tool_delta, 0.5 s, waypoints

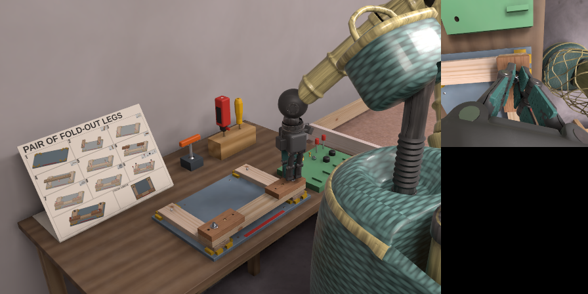R 181 765 1284, 0 100 0, 36 0 -93, 9. Camera 862, -2 46 89, 100 5 0

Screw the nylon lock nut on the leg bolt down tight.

R500500500500500373510
